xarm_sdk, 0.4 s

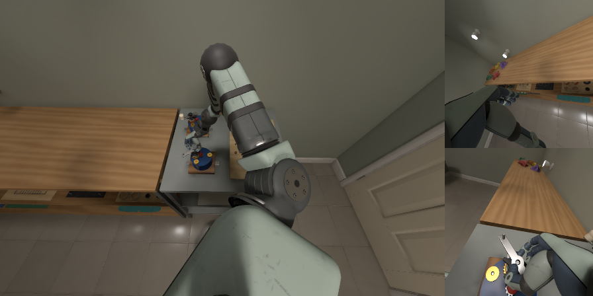R 448 -301 128, -31 41 -86, 95 18 -26, 8, tips 14 24 90, 15 53 92, 5 37 56, -8 35 50. L 511 277 422, 0 0 -100, -100 0 0, 81, tips 13 10 103, 18 -89 104, 3 -89 105, -11 -90 102. Base. Head -54 55. Camera 96 -59 734, 33 -46 -82, -81 -59 0
right.set_servo_cartesian([447.9, -301.2, 128.2, -163.2, -26.3, 92.9])
right.set_gripper_position(89)
right.move_thumb(14.3, 24.0, 90.5)
right.move_index(14.7, 52.8, 91.7)
right.move_middle(5.4, 37.3, 56.4)
right.move_ring(-8.3, 35.1, 50.4)
left.set_servo_cartesian([510.8, 277.0, 422.2, 179.9, 0.0, -90.0])
left.set_gripper_position(850)
left.move_thumb(12.6, 10.3, 103.3)
left.move_index(17.7, -89.0, 104.3)
left.move_middle(3.4, -89.5, 105.3)
left.move_ring(-10.6, -90.1, 102.1)
base.move(0.0, 0.0, 0.0)
head.move(-54.1, 55.1)

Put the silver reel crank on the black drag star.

right.set_servo_cartesian([448.1, -301.2, 124.1, -163.3, -26.3, 92.9])
right.set_gripper_position(68)
right.move_thumb(14.2, 25.7, 89.5)
right.move_index(14.9, 50.7, 90.6)
right.move_middle(5.5, 37.3, 56.5)
right.move_ring(-8.3, 35.0, 49.8)
left.set_servo_cartesian([511.1, 277.2, 422.0, 179.9, 0.0, -90.0])
base.move(-0.1, -0.1, 0.0)
